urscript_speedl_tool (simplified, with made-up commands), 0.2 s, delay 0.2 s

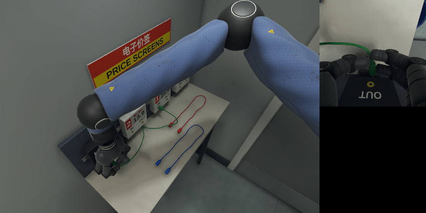R -176 705 311, -2 100 1, -62 0 -79, 4, tips 0 -16 158, 15 5 160, -15 16 161. Camera 1597, 0 75 67, 100 0 0

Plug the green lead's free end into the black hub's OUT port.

speedl(in_tool([0.002, 0.000, -0.002, 0.00, 0.00, 0.00]), a=5)
rq_move(255)
set_thumb([0.000, 0.000, 0.000])
set_index([0.000, 0.000, 0.000])
set_middle([0.000, 0.000, 0.000])
